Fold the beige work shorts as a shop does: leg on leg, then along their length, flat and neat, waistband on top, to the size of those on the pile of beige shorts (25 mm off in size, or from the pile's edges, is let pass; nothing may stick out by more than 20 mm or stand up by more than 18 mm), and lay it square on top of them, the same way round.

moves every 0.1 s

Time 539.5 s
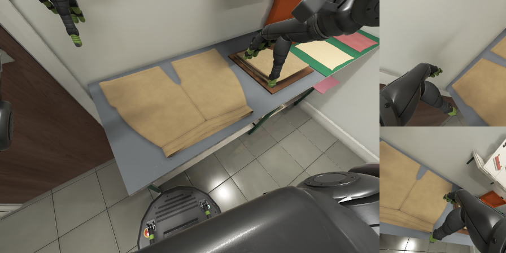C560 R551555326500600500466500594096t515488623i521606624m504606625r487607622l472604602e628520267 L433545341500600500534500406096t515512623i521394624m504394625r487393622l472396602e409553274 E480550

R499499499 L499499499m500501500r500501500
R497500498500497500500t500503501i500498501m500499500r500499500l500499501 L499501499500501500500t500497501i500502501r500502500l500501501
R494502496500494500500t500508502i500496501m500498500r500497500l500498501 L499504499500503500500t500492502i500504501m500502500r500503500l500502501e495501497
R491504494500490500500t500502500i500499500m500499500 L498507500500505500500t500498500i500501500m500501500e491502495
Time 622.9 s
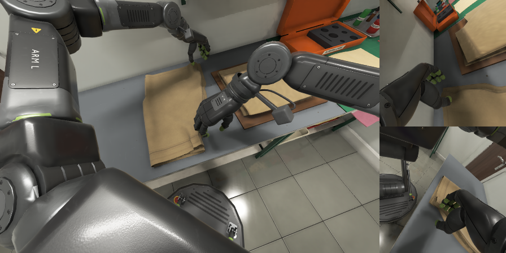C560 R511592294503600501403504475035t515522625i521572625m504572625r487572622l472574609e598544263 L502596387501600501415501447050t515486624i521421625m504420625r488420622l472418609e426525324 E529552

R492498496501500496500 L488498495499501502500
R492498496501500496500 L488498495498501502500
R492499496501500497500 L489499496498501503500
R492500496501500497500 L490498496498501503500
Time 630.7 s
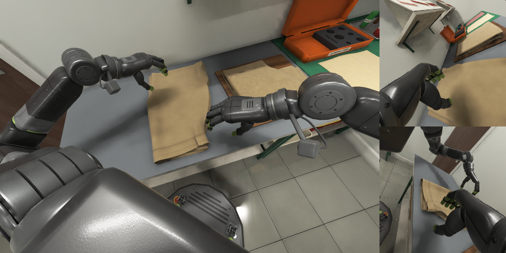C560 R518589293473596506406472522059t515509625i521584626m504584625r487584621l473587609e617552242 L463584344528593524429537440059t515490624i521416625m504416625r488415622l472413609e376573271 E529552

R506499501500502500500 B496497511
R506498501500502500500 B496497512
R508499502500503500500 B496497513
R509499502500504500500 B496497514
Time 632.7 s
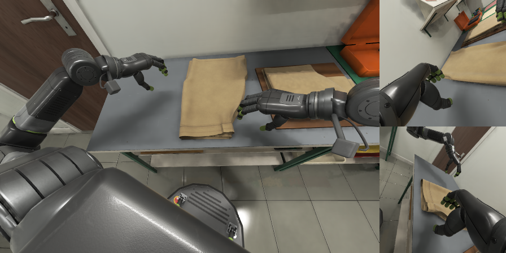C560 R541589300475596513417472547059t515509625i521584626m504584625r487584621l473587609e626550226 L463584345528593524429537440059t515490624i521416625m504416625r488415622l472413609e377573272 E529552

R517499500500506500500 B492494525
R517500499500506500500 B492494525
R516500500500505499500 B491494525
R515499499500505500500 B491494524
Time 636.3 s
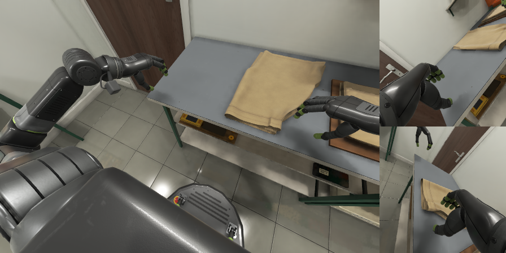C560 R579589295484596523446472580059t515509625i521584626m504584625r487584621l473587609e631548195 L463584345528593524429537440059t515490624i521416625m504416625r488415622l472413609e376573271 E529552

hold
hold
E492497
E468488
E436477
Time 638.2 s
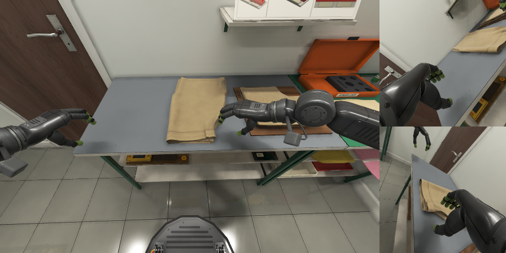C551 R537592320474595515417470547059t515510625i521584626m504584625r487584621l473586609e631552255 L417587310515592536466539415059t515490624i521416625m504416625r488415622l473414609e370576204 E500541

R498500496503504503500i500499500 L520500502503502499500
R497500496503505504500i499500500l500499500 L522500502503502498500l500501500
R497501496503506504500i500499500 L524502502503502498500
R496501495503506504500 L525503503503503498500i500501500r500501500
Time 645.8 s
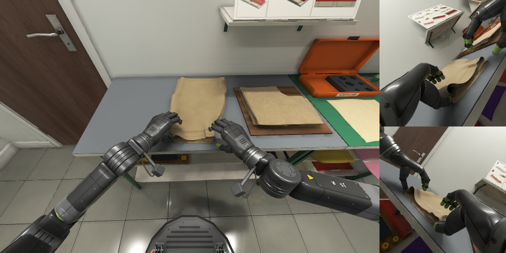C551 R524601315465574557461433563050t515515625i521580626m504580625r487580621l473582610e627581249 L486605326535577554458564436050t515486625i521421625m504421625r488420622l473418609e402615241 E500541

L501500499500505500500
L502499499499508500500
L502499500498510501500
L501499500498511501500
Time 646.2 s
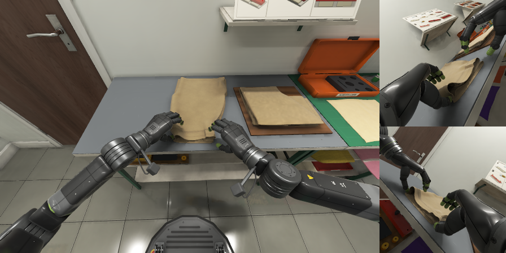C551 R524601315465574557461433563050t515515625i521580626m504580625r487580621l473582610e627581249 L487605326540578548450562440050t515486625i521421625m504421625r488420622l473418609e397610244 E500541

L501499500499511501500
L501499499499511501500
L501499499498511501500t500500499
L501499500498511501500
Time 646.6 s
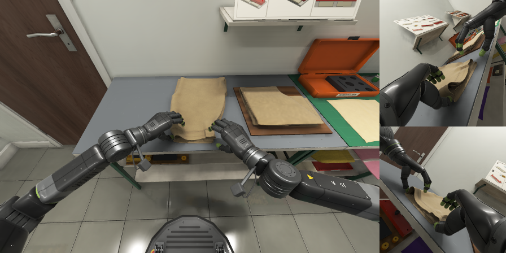C551 R524601315465574557461433563050t515515625i521580626m504580625r487580621l473582610e627581249 L488605326545580540440560447050t516486624i521421625m504421625r488420622l473418609e390601250 E500541

L501499500499511501500
L501499499499510502500t500499500
L501499499499510502500
L501499499499511502500
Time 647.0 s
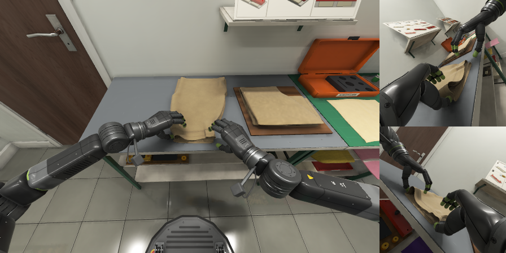C551 R524601315465574557461433563050t515515625i521580626m504580625r487580621l473582610e627581249 L488605325548581532432558456050t515486624i521421625m504421625r488420622l473418609e385591256 E500541

L500499499499511502500
L501499499499510501500t499499501
L500499499499506500500
L500499499499503500500
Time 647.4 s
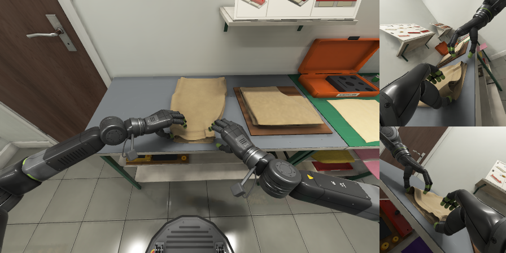C551 R524601315465574557461433563050t515515625i521580626m504580625r487580621l473582610e627581249 L489606325550583525426556463050t515485625i521421625m504421625r488420622l473418609e383584260 E500541

hold
Lt500498500i500502500m500502500r500502500l500502500
Lt500495499m500501500r500506500l500506500
Lt500498499m500502500r500502500l500501500
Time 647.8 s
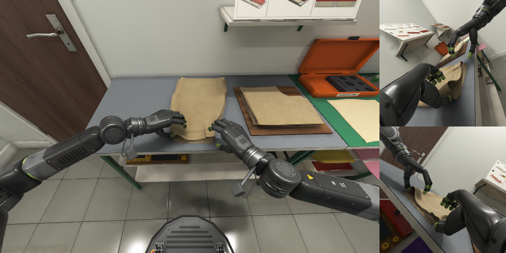C551 R524601315465574557461433563050t515515625i521580626m504580625r487580621l473582610e627581249 L488605325550583525426556463046t515483624i521422625m504422625r488424622l473422609e383584260 E500541

Lt500497500m500501500r500505500l500505500
L500500499t501492499i500504499m500503499r500504500
Lt501500500i500501500m500501500r500502500l500502500
Lt501494499i500504500m500503500r500503500l500503500
Lt500503501i500500501m500501501r500498500l500498500
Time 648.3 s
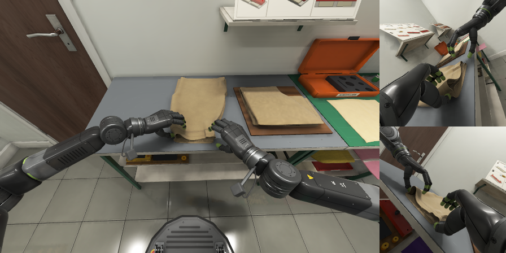C551 R524601315465574557461433563050t515515625i521580626m504580625r487580621l473582610e627581249 L488606325550583525426556463038t515478624i521426625m504425625r488428622l473426609e383584260 E500541

Lt500500501i500501500m500502500r499500500l500500499
L499499498t500499500i500501500r500503500l500503500
Lt501492498i500504499m500502499l500505500
Lt500497500i500504500m500504500r500502500l500502500
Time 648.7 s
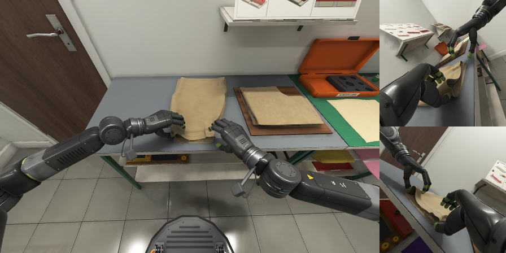C551 R524601315465574557461433563050t515515625i521580626m504580625r487580621l473582610e627581249 L488606325550583525426556463033t515476623i521428625m504427625r488430622l473428609e383584260 E500541

L500500499t500496500i500501500m500501500r500502500l500502500
Lt500501501m500501501r500499500l500499500
Lt500498500i500501500m500501500r500502500l500502500
Lt501492498i500505499m500503499r500503500l500503500
Lt500499500i500503500m500504500r500501500l500501500
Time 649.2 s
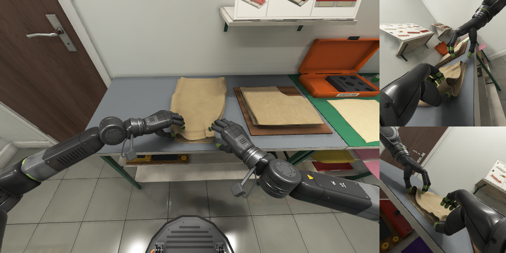C551 R524601315465574557461433563050t515515625i521580626m504580625r487580621l473582610e627581249 L488606325550583525426556463028t515473624i521430625m504429625r488432622l472430609e383584259 E500541

Lt500497500i500501500m500501500r500502500l500502500
Lt500503501i500499501m500501500r500499500l500499500
L500499499t500498500i500501500r500503500l500503500
Lt501493498i500504499m500503499r500503500l500503500
Lt501489498i500506499r500504500
Lt501487496i500507498m500504499l500502500
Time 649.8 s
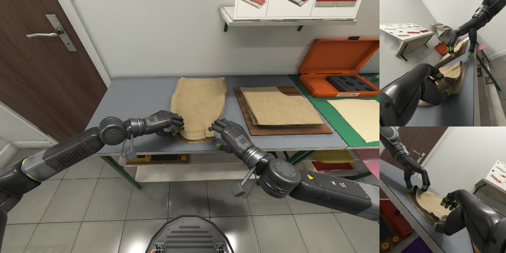C551 R524601315465574557461433563050t515515625i521580626m504580625r487580621l473582610e627581249 L488606325550583525426556463017t516466623i521435624m504433624r488435622l472433609e383584259 E500541

L499500499t501490497i500506499m500504500r500502500l500502500
Lt500493498m500504500r500502500l500503500
Lt500495499i500503500r500502500
Lt500495499i500504499m500503499r500503500l500502500
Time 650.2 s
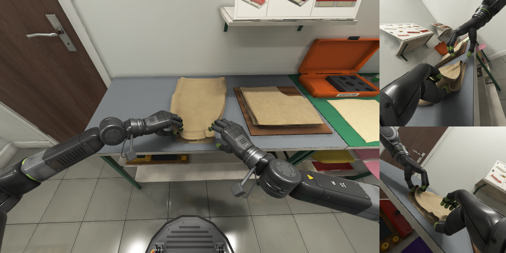C551 R524601315465574557461433563050t515515625i521580626m504580625r487580621l473582610e627581249 L488606325550583525426556463004t516458621i521439624m504438624r488439622l472437609e383584259 E500541

Lt500495498i500505499l500502500
L499500498t500494498m500503499r500503500l500502500
hold
Li500505499l500501500
Lm500503500l500501500
Lt500493498r500501500
L499500499i499506499l500501500
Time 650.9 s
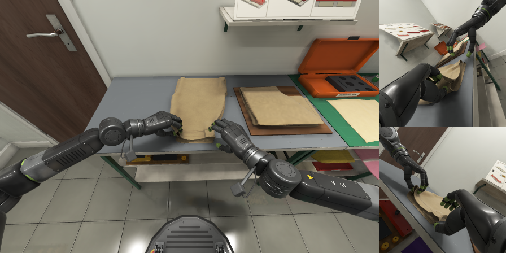C551 R524601315465574557461433563050t515515625i521580626m504580625r487580621l473582610e627581249 L488607325550583525426556463003t516458621i521440624m504440624r488441622l472439609e383584259 E500541

Li499506498m500503499r500502500l500502500
L499500499t500492497i500507498m500504499
Lt501491497i500507498
hold
Lr500502500l500501500
Lt500490497m500504499
Li500508498
Ll501501500
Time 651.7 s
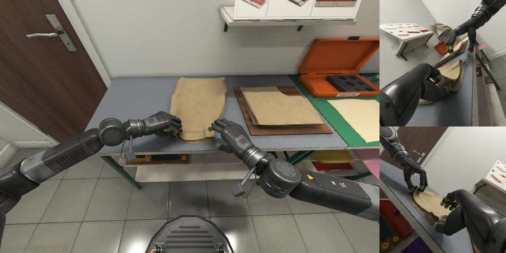C551 R524601315465574557461433563050t515515625i521580626m504580625r487580621l473582610e627581249 L487607324550583525426556463003t516458623i521440625m504441625r487444622l472443609e383584259 E500541

Lt500489496i499509497m500505498r500502499l501502500
Li499509497
hold
Lr500502500
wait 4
L501499498
hold
hold
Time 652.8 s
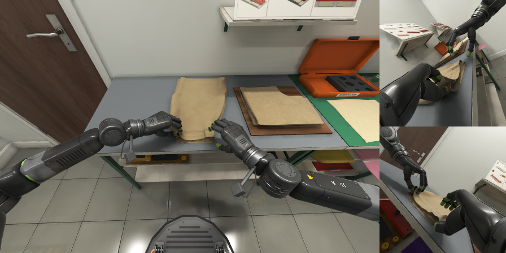C551 R524601315465574557461433563050t515515625i521580626m504580625r487580621l473582610e627581249 L488607324550583525426556463002t516458623i521440625m503441625r487446622l473444609e383584259 E500541

hold
R500500499
Re499498498 L500500499e500496499
R500500499e498496496 Le501493498
Re498493494 Le503491496
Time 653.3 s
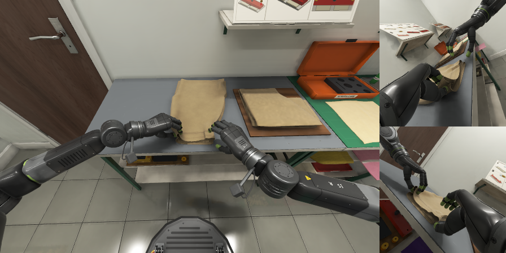C550 R524604316465574557461433563050t515515625i521580626m504580625r487580621l473582610e626582249 L488609325550583525426556463002t516458623i521440625m503441625r487446622l473444609e383585260 E500541

Re497491493 L500501499e504491495
Re496489492 Le506489494
Re495488491 Le507488493
Re495487491 Le507488492
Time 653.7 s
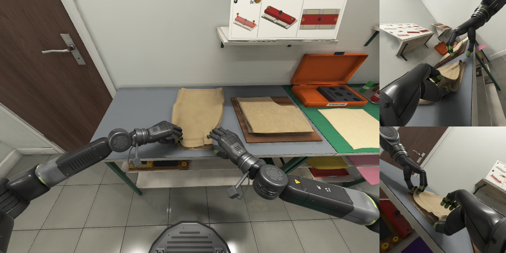C548 R524613321465574557461433563050t515515625i521580626m504580625r487580621l473582610e625587251 L488619331551583525426556463002t516458623i521440625m503441625r487446622l473444609e385590262 E500541

Re494487491 L500500499e508489492
Re494488491 Le509489491
Re494488491 Le509490491
Re494488492 Le509491491
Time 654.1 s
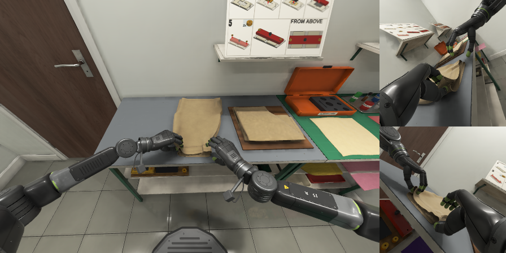C546 R524624326465574557461433563050t515515625i521580626m504580625r487580621l473582610e623593253 L487629336551583525426556463002t516458623i521440625m503441625r487446622l473444609e388596264 E500541

R500499499e495489493 L500499500e509492492
Re495491494 L499498500e507493493
Re496493495 Le506495494
R500498500
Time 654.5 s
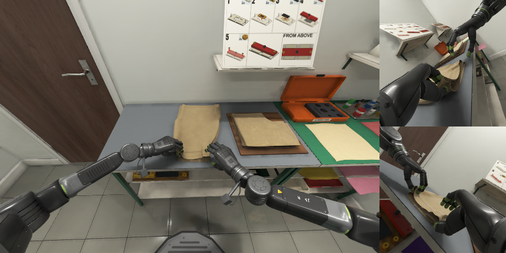C544 R524631329465574557461433563050t515515625i521580626m504580625r487580621l473582610e621596254 L487636339551583525426556463002t516458623i521440625m503441625r487446622l473444609e391601265 E500541

Re498496498 L500498499e503497498
L500499499
hold
hold
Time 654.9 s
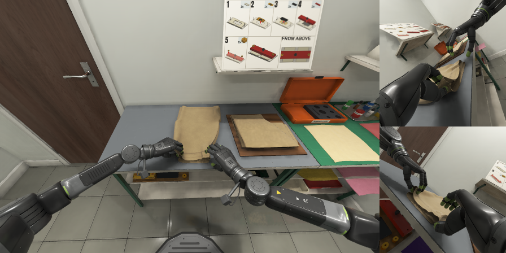C544 R524632330465574557461433563050t515515625i521580626m504580625r487580621l473582610e620597253 L487638339550583525426556463002t516458623i521440625m503441625r487446622l473444609e392601264 E500541

hold
hold
R500499498 L500498498
R499500496 L500498496
R499500495500501500500 L499499495
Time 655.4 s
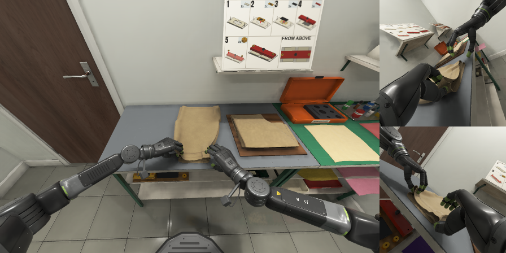C544 R524632329465574557461433563050t515515625i521580626m504580625r487580621l473582610e620597253 L487637339550583525426556463002t516458623i521440625m503441625r487446622l473444609e392601264 E500541

R499500495501501500500 L499499494
R499500494 L499499494
R499500494 L499499493
R499500494500501501500 L499499493
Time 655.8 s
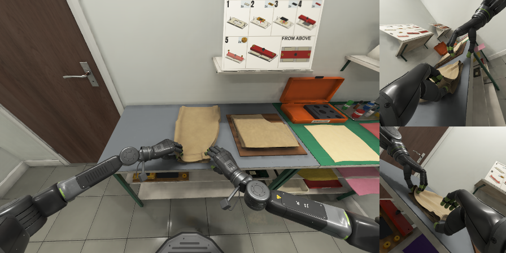C544 R524632327465574558462433563050t515515625i521580626m504580625r487580621l473582610e620598252 L487638336550583525426556463002t516458623i521441625m503441625r487445622l473444609e391601263 E500541

R499500493 L499498492
R498500492501501500500 L499498492
R499500492501501500500 L499498491
R499500493501501500500 L499499491
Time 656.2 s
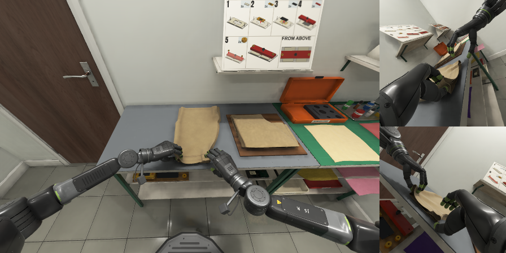C544 R523633324466573559463432563050t515515625i521580626m504580625r487580621l473582610e620599250 L487637333550583525426556463002t516458623i521441625m503441625r487445622l473444609e389600261 E500541

R499501493501502500500 L499499491
R498501492 L498499491
R498500492501501501500 L498498491
R499500492 L499498491
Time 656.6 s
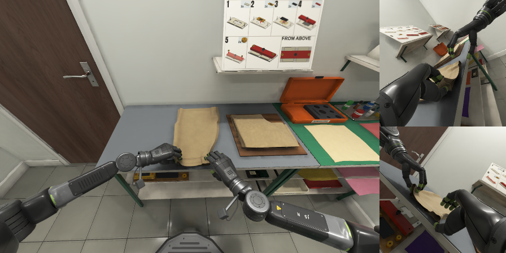C544 R523633321466572560465431563050t515515625i521580626m504580625r487580621l473582610e620601248 L486637330550583525426556463002t516458623i521441625m503441625r487445623l473444609e387599260 E500541

R499501492501501500500 L499498491
R499501492 L499498491
R498501492500501500500 L498499491
R499501493500501501500 L498499492
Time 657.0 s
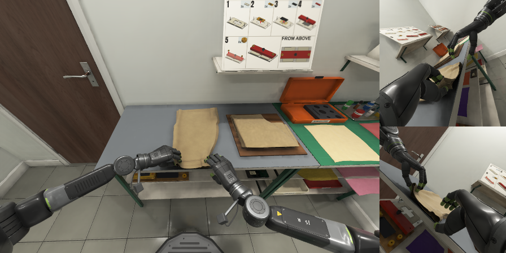C544 R522634318467572561466431563050t515515625i521580626m504580625r487580621l473582610e619602246 L486637327550583525426556463002t516458623i521441625m503441625r487445623l473444609e385598258 E500541

R499501492501502501500 L499499492
R499501493 L499498492
R498500493 L499498492
R498500493500501500500e500500500 L499498493
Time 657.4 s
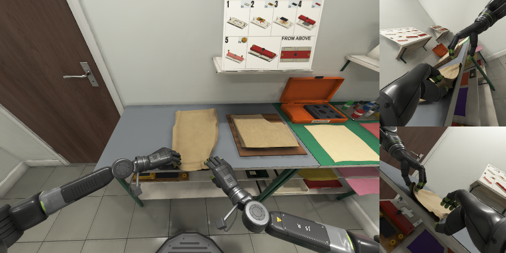C544 R522635316468571562467430563050t515515625i521580626m504580625r487580621l473582610e619603244 L485637324551583525426556463002t516458623i521441625m503441625r487445623l473444609e384597257 E500541

R499500493 L498499493
R499501495501501500500 L498499493500499501500
R499501495 L499499494
R499501495 L500498495
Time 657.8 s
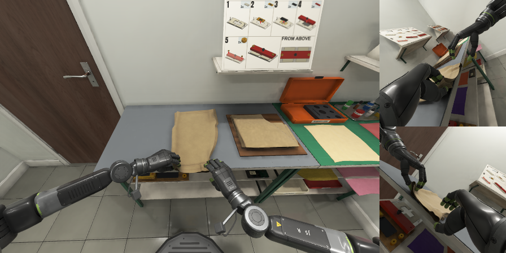C544 R521635314468571563468429563050t515515625i521580626m504580625r487580621l473582610e618604243 L485637322550583525426556463002t516458623i521441625m503441625r487445623l473444609e382595256 E500541

R499500496 L499499496
L499499497
hold
L500499499
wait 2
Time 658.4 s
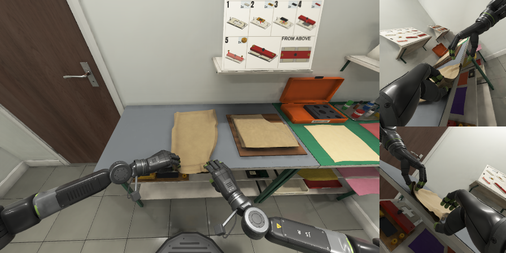C544 R521635313468571563468429563050t515515625i521580626m504580625r487580621l473582610e618604243 L485637321550583525426556462002t516458623i521441625m503441625r487445623l473444609e382595255 E500541

R501499498t500499500l500501500 L499497499
R502499497t500498500i500501500m500501500r500501500 L499494499e497494502
R502499495 L499492498e496493502
R501500495501500501500i500501500m500502500l500501500 L499491498e496493501
